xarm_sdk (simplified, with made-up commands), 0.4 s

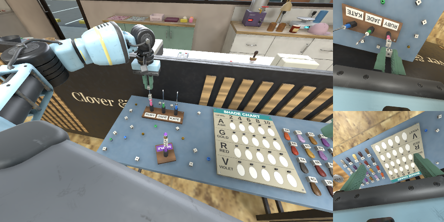R 399 -280 1180, 0 0 -100, 0 100 0, 110. L 565 295 1034, 0 0 -100, -23 97 0, 14. Base. Head 22 47. Camera 146 30 1387, 63 26 -73, 38 -92 0
right.set_servo_cartesian([398.9, -280.0, 1179.9, -179.8, 0.3, 179.9])
right.set_gripper_position(850)
left.set_servo_cartesian([564.6, 294.9, 1034.5, 179.9, 0.2, -166.6])
left.set_gripper_position(106)
base.move(0.0, 0.0, 0.0)
head.move(22.4, 47.3)

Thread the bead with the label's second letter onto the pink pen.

right.set_servo_cartesian([399.2, -280.2, 1179.9, -179.8, 0.3, 179.9])
left.set_servo_cartesian([565.4, 295.3, 999.0, 179.9, 0.2, -166.6])
left.set_gripper_position(75)
